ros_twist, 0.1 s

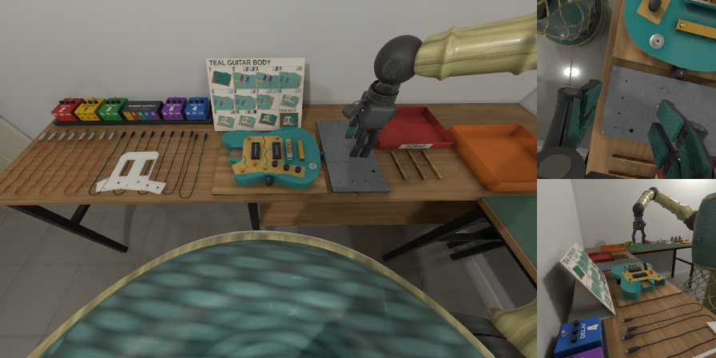R 572 -209 221, 0 -1 -100, 100 6 0, 68. Base. Head 7 55. Camera 122 7 635, 57 7 -82, 12 -99 0

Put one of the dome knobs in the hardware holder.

twist: {linear: {x: 0.005, y: 0.273, z: 0.001}, angular: {x: 0.01, y: -0.07, z: 0.14}}
gripper: {position: 0.057}
cmd_vel: {linear: {x: 0.000, y: 0.000}, angular: {z: 0.00}}
head: {pan: 0.00, tilt: 0.00}
